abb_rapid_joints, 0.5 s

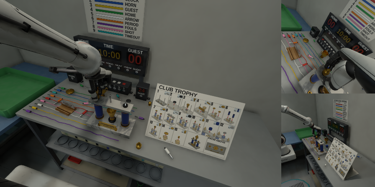R joints -3 -6 132 21 24 -46, 536 79 201, 0 -1 -100, 94 33 -1, 32, tips 21 40 177, 34 93 178, 9 93 178, -14 57 94, -30 55 85. Torso joints 574. Base. Camera 92 -240 634, 77 16 -62, 26 -96 8
MoveAbsJ [-2.7,-6.1,131.7,21.3,24.2,-45.7], vmax, fine, tool0;
g_MoveTo 31.8;
Set_thumb [21.2,40.0,176.8];
Set_index [33.8,93.1,178.2];
Set_middle [9.1,93.0,177.9];
Set_ring [-14.3,56.9,93.6];
Set_little [-30.2,55.2,84.6];
Set_torso [573.6];
Set_base [0.0,0.0,0.0];

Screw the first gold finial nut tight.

MoveAbsJ [3.8,-0.5,126.0,35.3,42.3,-90.7], vmax, fine, tool0;
g_MoveTo 31.9;
Set_thumb [21.1,40.1,176.9];
Set_index [33.7,92.6,178.1];
Set_middle [9.1,93.3,177.9];
Set_ring [-14.4,56.9,93.5];
Set_little [-30.0,55.5,84.0];
Set_base [0.1,0.0,0.0];
